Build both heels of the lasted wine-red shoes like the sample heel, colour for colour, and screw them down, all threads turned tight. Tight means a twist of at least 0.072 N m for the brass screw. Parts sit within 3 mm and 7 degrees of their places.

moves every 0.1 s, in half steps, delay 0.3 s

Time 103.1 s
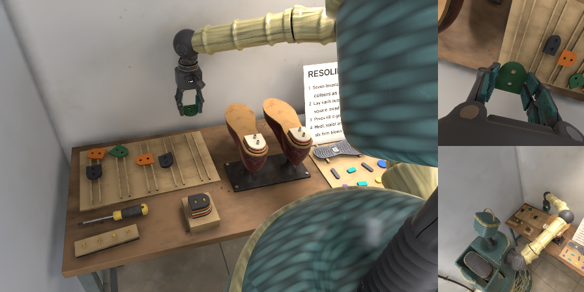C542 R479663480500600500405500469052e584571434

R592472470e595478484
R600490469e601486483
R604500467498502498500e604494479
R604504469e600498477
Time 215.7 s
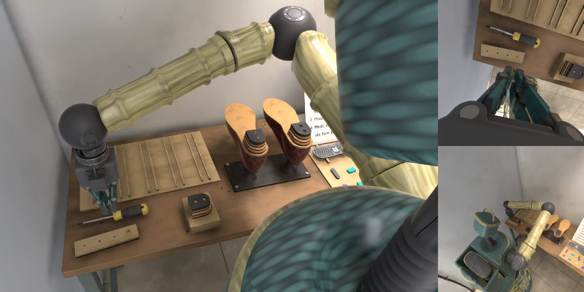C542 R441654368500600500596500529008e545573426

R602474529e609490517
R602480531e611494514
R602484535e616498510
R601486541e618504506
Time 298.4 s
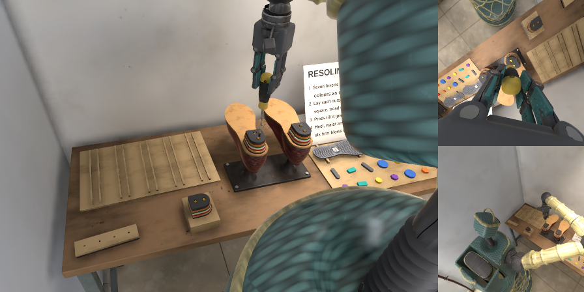C542 R533606427500600500409500542030e652546406

R498498498500396500500
R498500498500398500500e501528516
R498500498500398500500
R500500498498400500500e499526514
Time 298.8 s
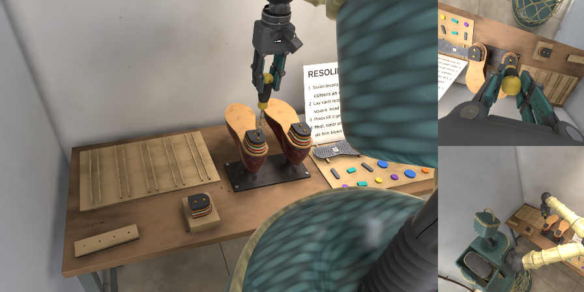C542 R533605427500600501407500463030e652552409

R500498498498400500500
R500500498500398500500e499526512
R498500498500398500500
R498500498500398500500e497522512
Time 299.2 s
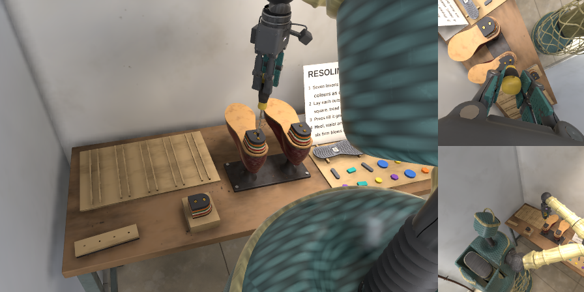C542 R533605427499600500459499409030e653558413

R500498498500400500500
R500500498500398500500e499526512
R500500500500398500500
R500500500500398500500e497524512
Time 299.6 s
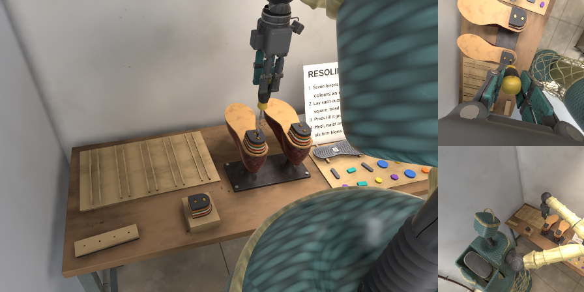C542 R533605427499600499535500406030e652563415

R500498498500400500500
R500500498500400500500e495520510
R500500500500398500500
R500500502500398500500e495522510
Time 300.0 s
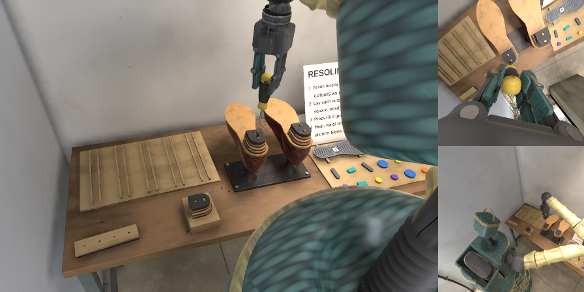C542 R533605427500600499591500458030e652568417

R500498500500398500500
R500500500498414498500e495520510
R498498500500454498500
R498500500
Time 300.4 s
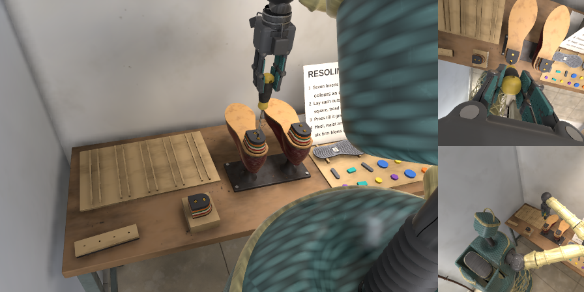C542 R533606427500600500594500534030e651573419

hold
hold
hold
R498502502
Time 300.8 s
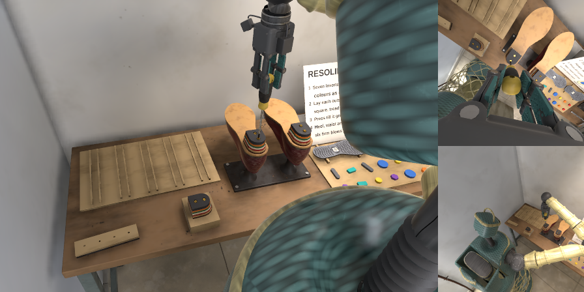C542 R533606427501600500580499560030e650575421

R498504502
R498510502
R500512500500506500500
R500508498500542500500
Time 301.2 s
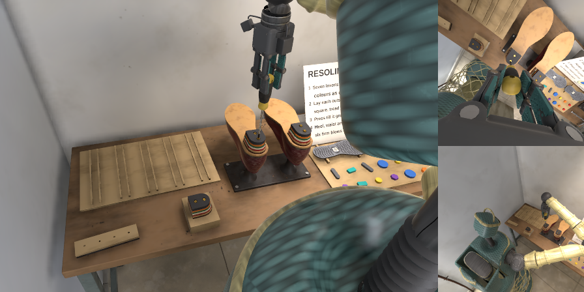C542 R533606427501600500580499560030e650575421

R500504498500582500500e509488493
R500504496500598500500
R500504496500602500500e507486492
R498504496500602502500
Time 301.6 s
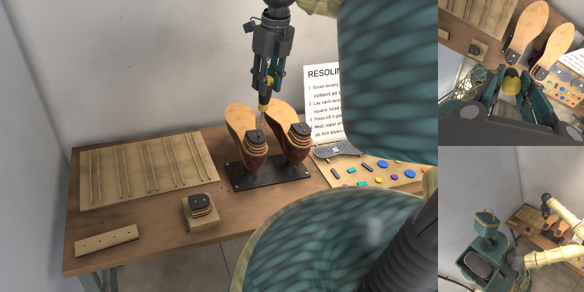C542 R533607427501600500591500541030e651575420

R498504498498604502500e505484490
R498504498498602500500
R496504496500602500500e503482492
R496504496500602500500
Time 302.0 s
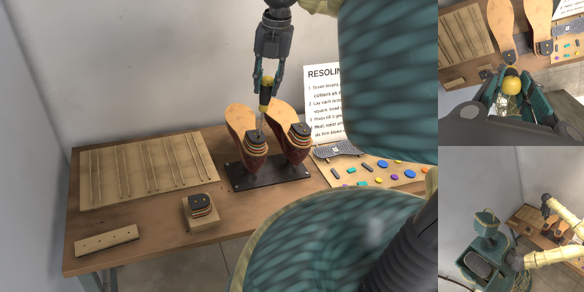C542 R533608427500600500594500466030e652571418

R496504498500602500500e503482492
R496504498498602502500
R496504500498602502500e501480490
R496504498498602500500
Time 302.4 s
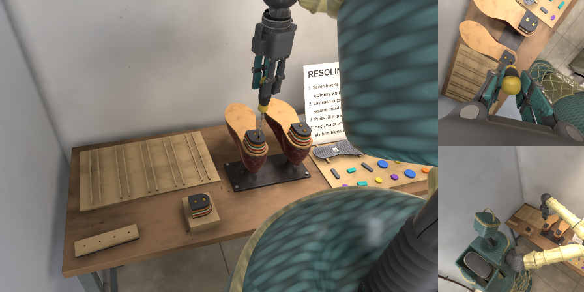C542 R533608426500600500543501410030e652566416

R496504498498602500500e501480492
R496504498498602502500
R498504500498602502500e501482490
R498504500498602502500
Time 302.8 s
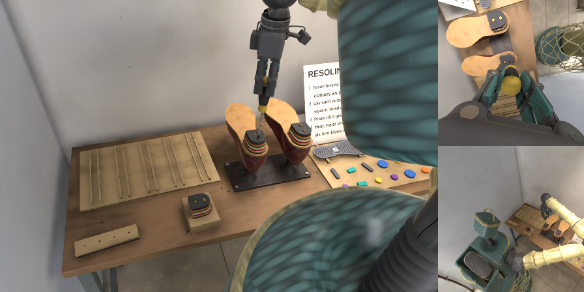C542 R533608427500600501467501406030e652561414

R498504500498588502500e501484490
R498504500498564502500
R498504500498542502500
R498504500500534502500
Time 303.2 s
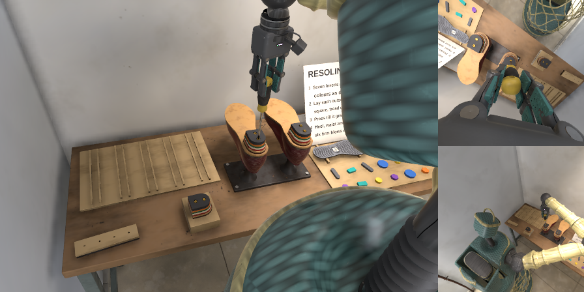C542 R532608427500600501411501455030e652555411

R498504500500534502500e502498498
R498504500500534502500
R498504500500538502500
R500504500500562502500e503490492
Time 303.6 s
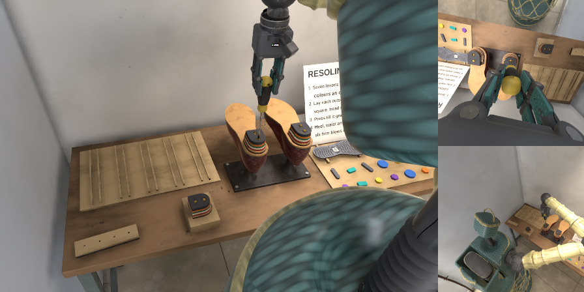C542 R532608427501600501401501487030e652552410

R500504500500588502500
R500504500500578502500e501482488
R498504500500552500500
R498504500500538500500
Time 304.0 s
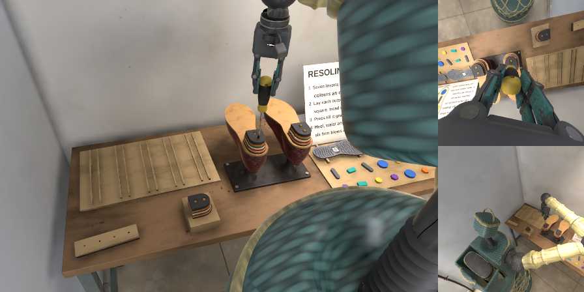C542 R533608427500600501404500528030e652550409

R500504500500536500500e500494496
R500504500500534500500
R500504500500534500500
R500500500500528500500
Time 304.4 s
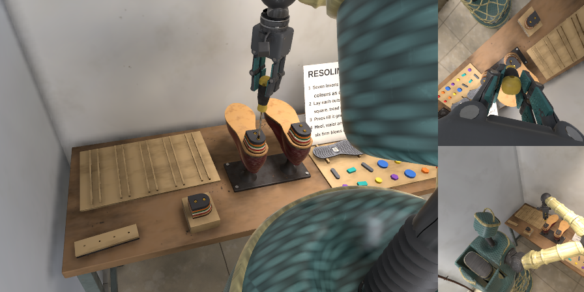C542 R533608427501600501423500564030e651546406

R498490498500514500500
R498484500500482500500e500504502
R498488500500436500500e503522512
R500498500498406500500e505532518
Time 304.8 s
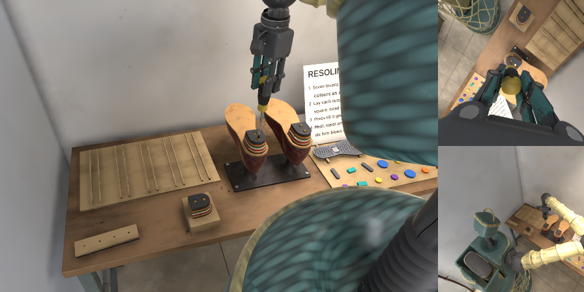C542 R533608427500600501439500579030e651544405

R498500500498396500500
R498500500500396500500e503530516
R496498498500396500500
R498500498500398500500e501528516
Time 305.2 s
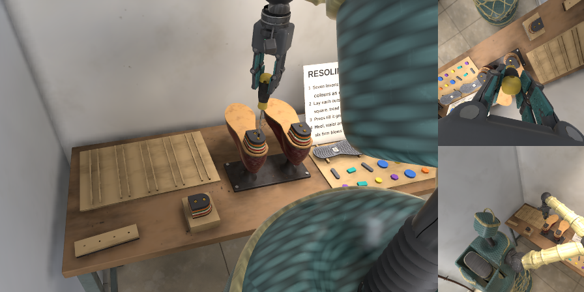C542 R533606427500600500408500539030e652548407

R498500498500400500500
R500500498500398500500e501528514
R500498498500400500500
R498500498500398500500e499526514
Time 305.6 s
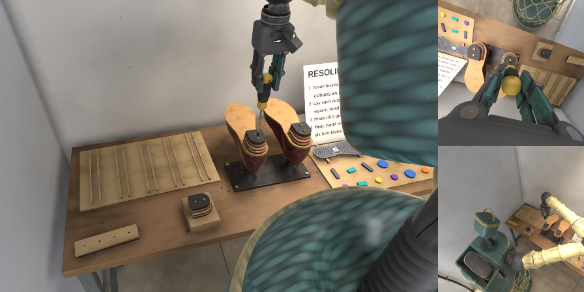C542 R532606427499600500408500461030e652554410

R498500498500400500500
R500500498500398500500e499526512
R500498498500400500500
R500500498500398498500e497524512
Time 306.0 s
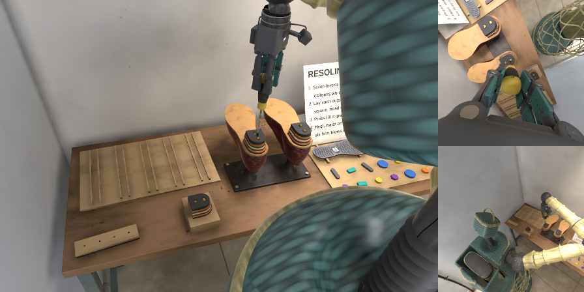C542 R532606427499600500462500408030e652559413

R500500498500398498500
R500500498498398500500e497524512
R500498498498400500500
R500500500500400500500e497522510
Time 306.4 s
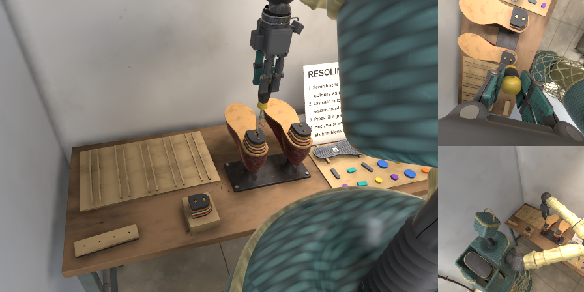C542 R533606427500600500537500407030e652564416

R500500500500398500500
R500500500500398500500e495522510
R500498500500398500500
R500500500500398500500e495522510
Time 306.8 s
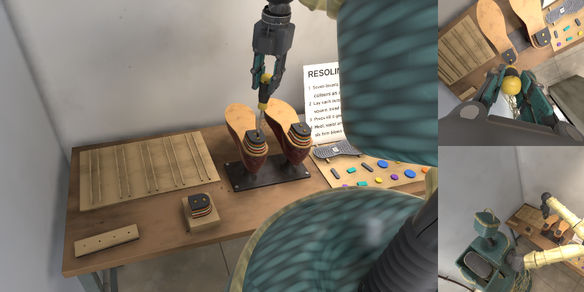C542 R533606427500600499592500460030e652569418

R500500500498400500500
R498500500498418500500
R498498498500458500500
R498498498
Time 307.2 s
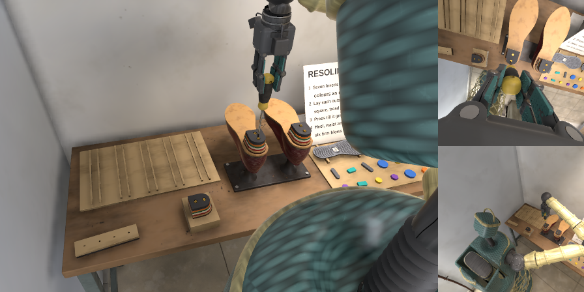C542 R533606427500600500593500536030e651574420

hold
hold
R502502502
R504504504e502510502
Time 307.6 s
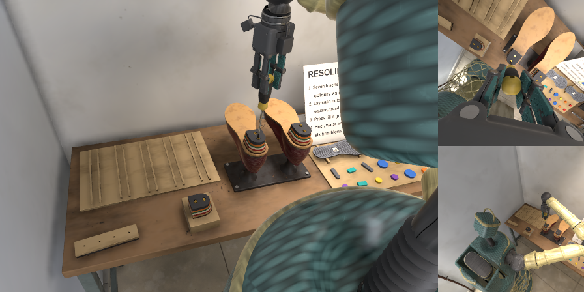C542 R533606427500600499580500560030e650575421

R502510504
R500514502500506500500
R500510498500542500500
R500504498502582500500e504490494
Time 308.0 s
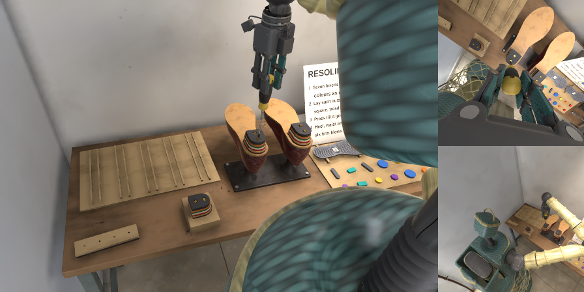C542 R533606427500600499580500560030e651576421

R500504498500598500500
R498504498500602500500
R498504498500604500500e505484492
R498504496500602500500
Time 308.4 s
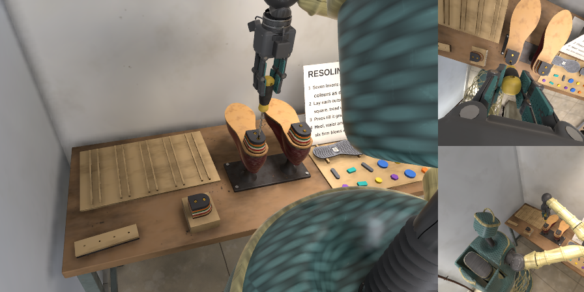C542 R534608427500600500597500523030e652575420

R498504498500602500500e507482490
R498504498500602500500
R496504498500602500500e503482492
R496504498500604500500
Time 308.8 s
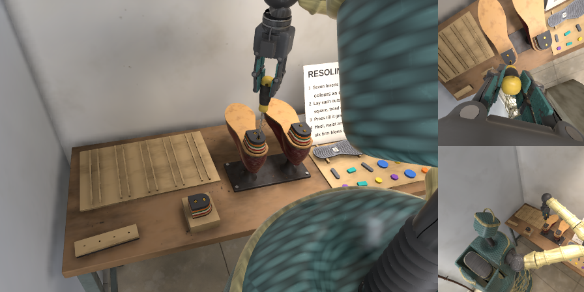C542 R534608427500600500586500448030e652571418

R496504498500598500500e501482492
R496504498500572500500
R498504500500548500500
R498504500500538502500
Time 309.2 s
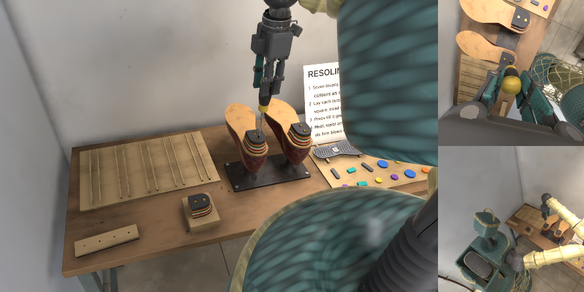C542 R533608427500600500525500403030e653566416

R498504500500534500500e500500500
R498504500500534500500
R498504500500534500500
R498504500500550500500
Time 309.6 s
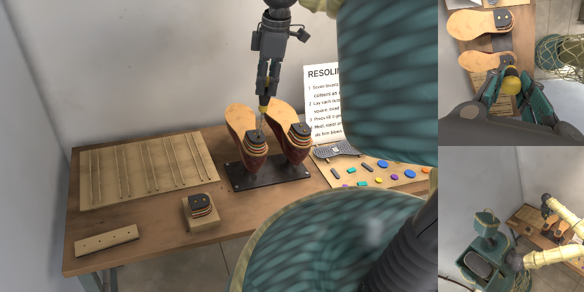C542 R533608427500600500487500401030e653563415

R498504500500578500500e498486494
R496504500500596500500
R498504502500602500500e501480490
R498504502502602500500
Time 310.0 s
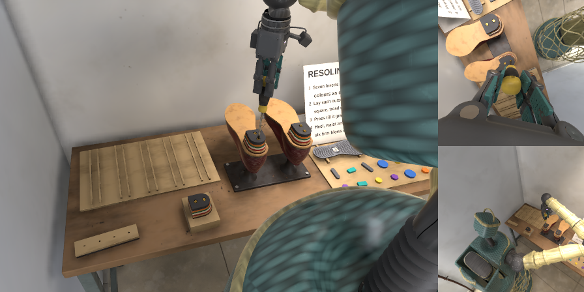C542 R533608427500600500454500411030e653561414

R498504502502602500500e501478488
R500504502502602500500
R500504502502604502500e501476486
R500504500502606500500
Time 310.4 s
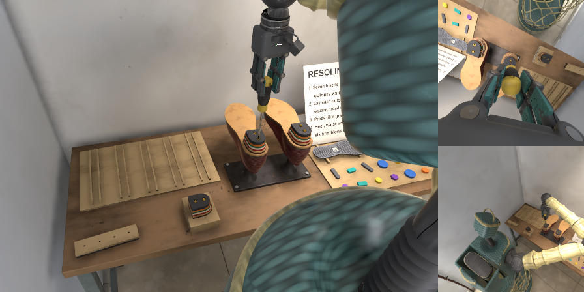C542 R533608427500600500405500468030e652556412

R500504500502608500500e499474486
R500504500500606500500
R500496500500574500500
R500488500500530500500
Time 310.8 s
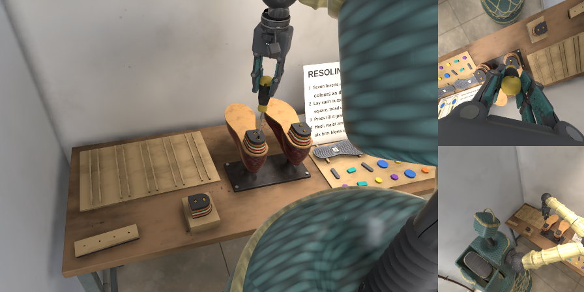C542 R533608427500600500411500546030e652550409

R498486500500474500500e502508504
R498492498500424500500e503526514
R498498500500400500500e503530518
R498500500500394500500
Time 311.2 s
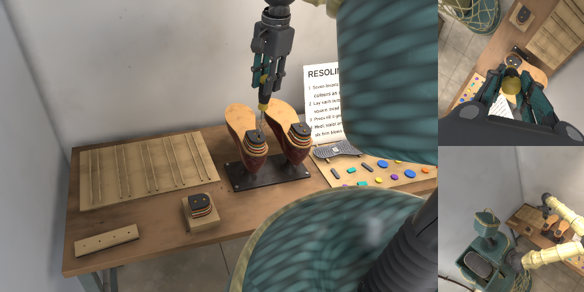C542 R533606428500600500436500577030e652546406

R498500498500396500500e501528516
R498498498500398500500
R498498500500400500500e501528514
R498500498500398500500
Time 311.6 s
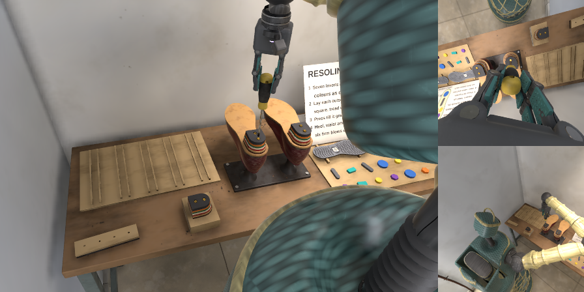C542 R533606427500600501401500513030e652551409

R498502498500398500500e499528514
R498498498500398500500
R500500498498398498500e499524512
R500500498500398498500
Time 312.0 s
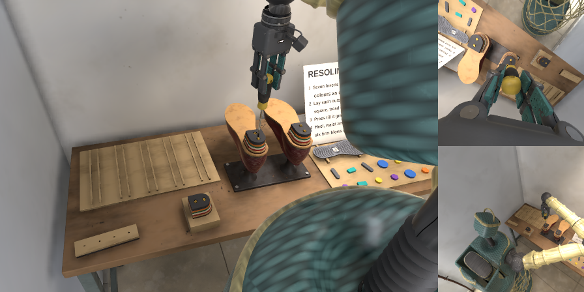C542 R533606427499600501420500440030e653557412

R500500498500400500500e499524512
R500498498500398500500
R500500498500398500500e501524510
R500500498498398500500
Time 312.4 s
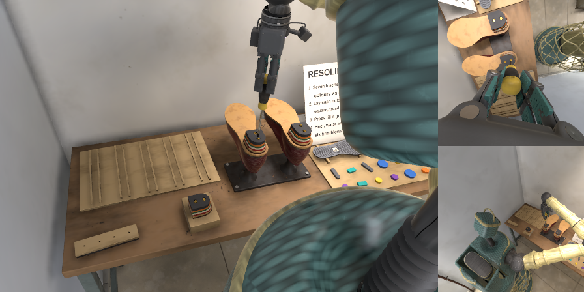C542 R533606427500600500486500401030e652562415

R500500498498400500500e497522510
R500498500500398500500
R500500500500398500500e495520510
R500498500500404500500
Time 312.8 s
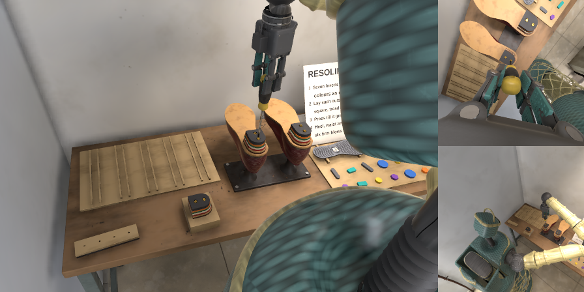C542 R533606427500600499559500420030e652567417

R500500500500430500500e495518508
R500500498500456500500
R498500498500466500500
R498498500500466500500
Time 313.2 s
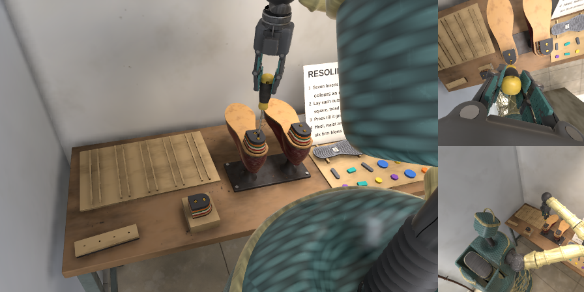C542 R533606427500600499598500479030e652571419

R500498500500466500500
R500498500500466500500e498508504
R500498498500452500500
R498500500500424500500e495516508
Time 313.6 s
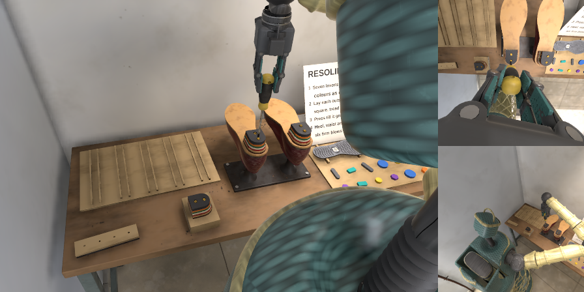C542 R533606427500600499600500507030e651573420

R498500500500422500500
R500500500500456498500
hold
hold
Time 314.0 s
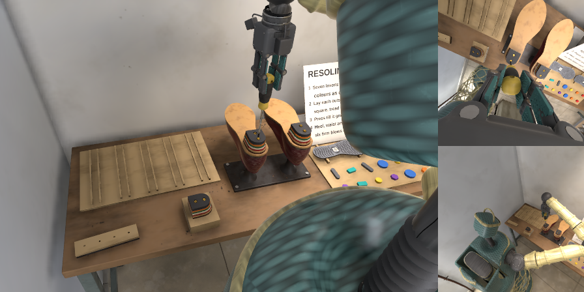C542 R533606427500600500586500551030e651576421

R496502500
R494504500e500492498
R496510500e504486494
R498512498500506500500e507486492
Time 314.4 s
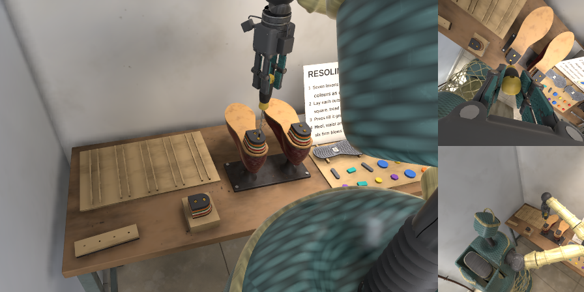C542 R533606427501600500580499560030e650576421

R500508498500542502500e507486490
R500504498500582502500e509486491
R498504498500600502500
R498504496500602502500e505484490
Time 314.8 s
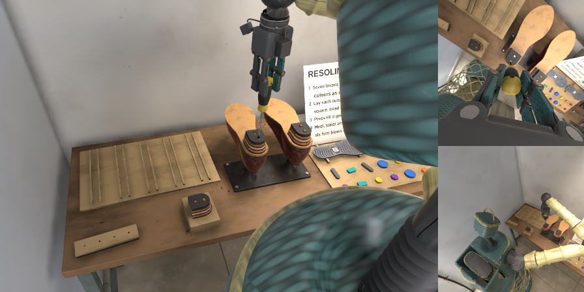C542 R533608427501600500583499555030e650574420

R496504496500602502500
R498504498500602502500e503486492
R498504498500602502500
R498504498500602502500
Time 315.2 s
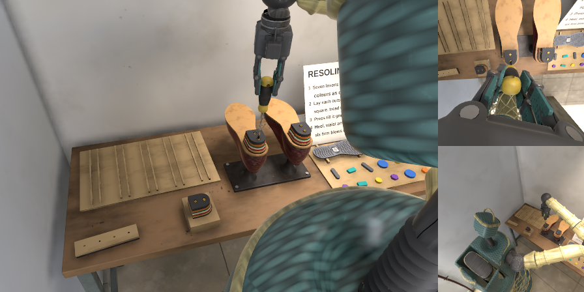C542 R533608427501600500599499484030e652570418

R496504498500602500500e501482492
R496504498500602500500
R496504500498602500500e501482492
R498504500498602502500
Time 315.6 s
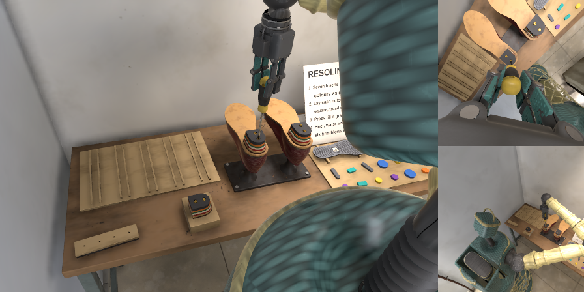C542 R533608426500600500559500419030e653565416

R498504498500602502500e505480488
R498504498498602502500
R498504500498602502500e501480490
R496504500498602502500
